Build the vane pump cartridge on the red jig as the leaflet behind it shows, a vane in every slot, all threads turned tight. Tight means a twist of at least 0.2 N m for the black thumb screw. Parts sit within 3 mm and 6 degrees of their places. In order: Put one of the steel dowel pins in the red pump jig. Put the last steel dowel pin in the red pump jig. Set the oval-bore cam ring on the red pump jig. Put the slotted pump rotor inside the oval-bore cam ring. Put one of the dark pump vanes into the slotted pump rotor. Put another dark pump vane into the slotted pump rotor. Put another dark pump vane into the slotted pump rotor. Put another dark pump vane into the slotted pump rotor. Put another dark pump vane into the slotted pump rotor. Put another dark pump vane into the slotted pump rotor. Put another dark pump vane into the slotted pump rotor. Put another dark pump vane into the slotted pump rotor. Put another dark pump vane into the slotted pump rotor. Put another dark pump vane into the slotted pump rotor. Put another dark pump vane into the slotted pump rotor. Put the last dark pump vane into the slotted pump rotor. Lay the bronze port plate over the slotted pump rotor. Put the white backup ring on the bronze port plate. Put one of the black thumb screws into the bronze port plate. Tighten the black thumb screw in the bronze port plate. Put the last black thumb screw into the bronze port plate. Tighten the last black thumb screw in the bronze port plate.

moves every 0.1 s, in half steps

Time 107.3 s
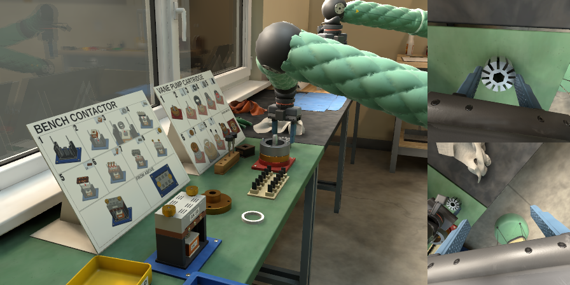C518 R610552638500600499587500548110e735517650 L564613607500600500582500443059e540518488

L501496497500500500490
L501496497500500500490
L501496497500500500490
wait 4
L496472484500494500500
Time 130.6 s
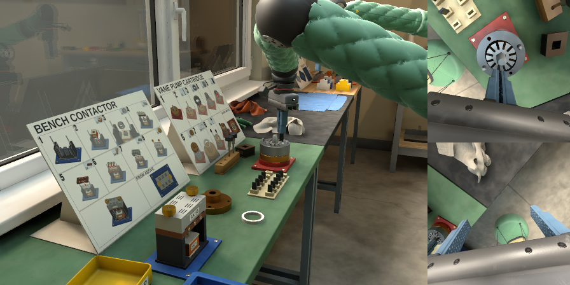C518 R610552638500600499588500548110e735517650 L554592564500600500465500594003e535500444

L498498494
hold
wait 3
L502498499
L502502499
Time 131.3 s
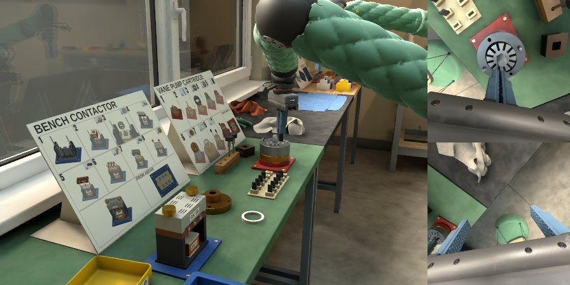C518 R610551638500600499587500548110e735517650 L553592563500600500465500594003e535500443

L499506498
L499508498
L501508497
L501508497
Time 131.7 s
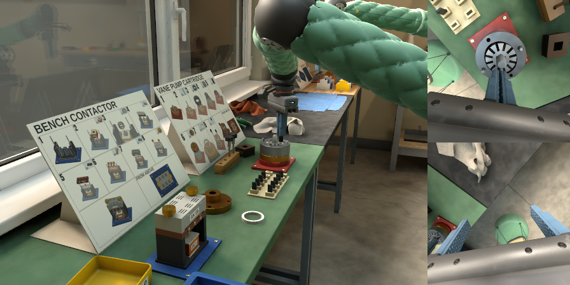C518 R610552638500600499587500548110e735517650 L553594564500600500465500594003e534501444

L501506497
L501506497
L501508497
L501508497
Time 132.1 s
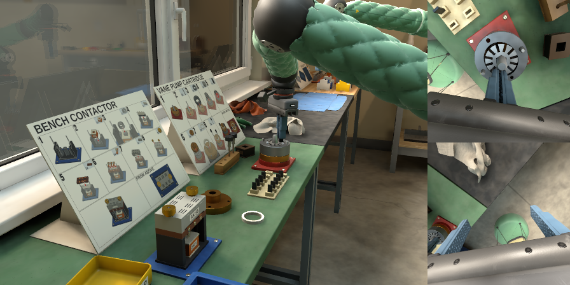C518 R610551638500600499587500548110e735517650 L554597564500600500465500594003e534502444

L499508498
L499508498
L501508497
L501506497e497508514
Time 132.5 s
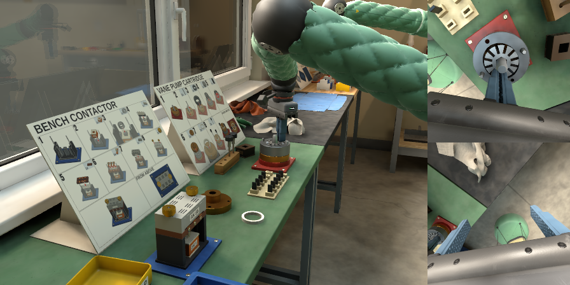C518 R610552638500600499587500548110e735517650 L553599564500600500465500594003e533503445

Le499506513
hold
hold
hold
L501498497500500500511
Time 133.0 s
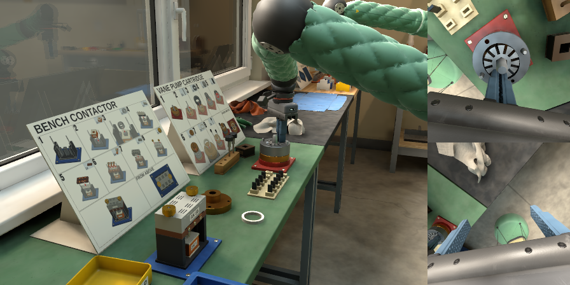C518 R610551638500600499587500548110e735517650 L554599564500600500465500594003e533503445

hold
hold
hold
L500478496500502500500
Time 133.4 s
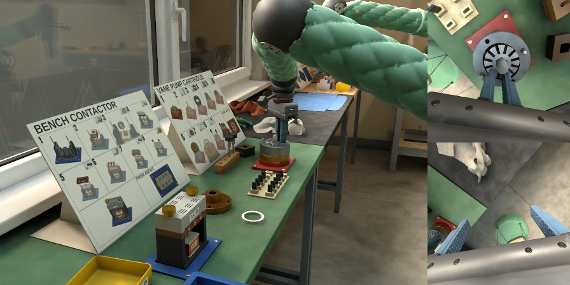C518 R610551638500600499587500548110e735517650 L554599564500600500465500594014e533503445

L499444492500504500500
L496426474500514500500e503486471
L493434445500530500500e499494444
L489464418500546500500e490516426
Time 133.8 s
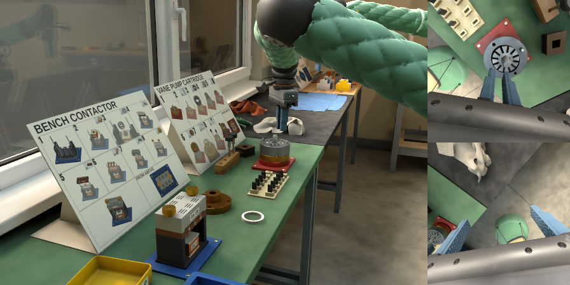C518 R611552638500600499587501548110e735517650 L553587558500600500476500597014e534499436

L485510403499556498500e481540413
L482544395499560498500e478556412
L485564403500556500500e481562419
L489572412500552500500e485562429
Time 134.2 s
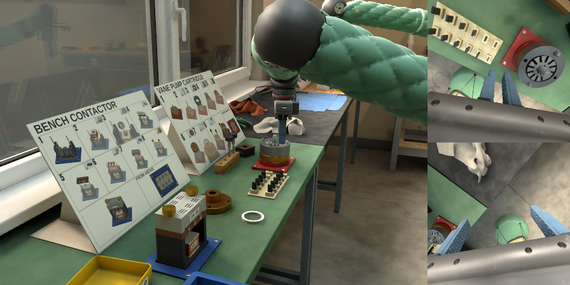C518 R610551637500600499587500548110e735517650 L549594537500600500519500598014e531509415

L490572426500542500500e488558449
L494566448498530501500e488546470
L499550477e490526497
L500532494500504500500
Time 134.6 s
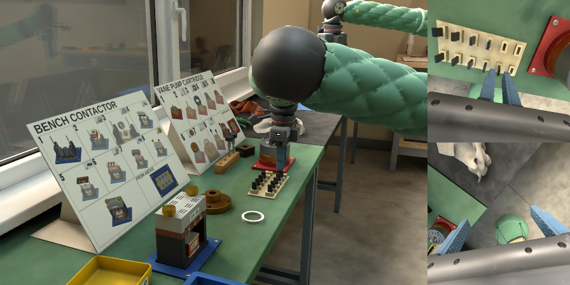C518 R610551637500600500588500548110e735517650 L547609525500600500541500591014e529518405

L502512499
hold
hold
hold
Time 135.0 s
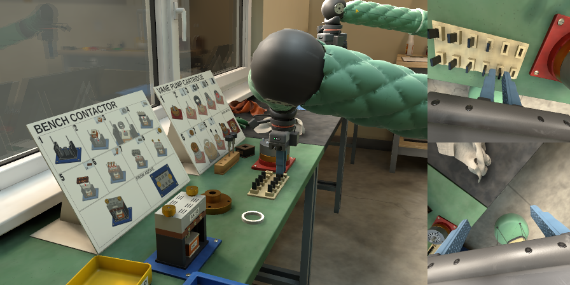C518 R610551637500600500587500548110e735517650 L547611525500600500541500591014e529519405

hold
hold
L503496503
hold
hold
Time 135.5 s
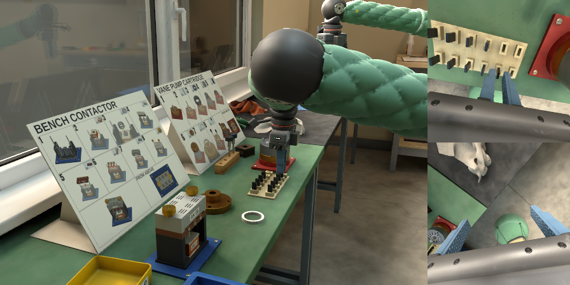C518 R610551637500600499587500548110e735517650 L548611526500600500541500591014e529519406

hold
L502498499500500500486
hold
hold
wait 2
